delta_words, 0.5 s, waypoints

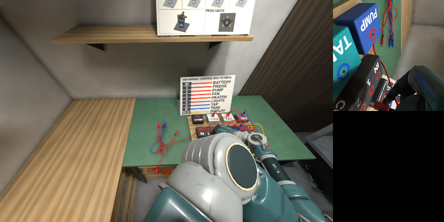R 317 609 368, 7 62 78, -100 2 8, 1, tips 17 35 124, 16 57 125, 7 45 63, -10 43 55, -22 42 51. Base. Head -54 49. Camera 1521, 0 76 65, 100 0 0

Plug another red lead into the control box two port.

R right 4 down 5 away 31 ccw 1 tipright 2 close 1t500513496i502488495m500500500r500500500l501499501 B499500500
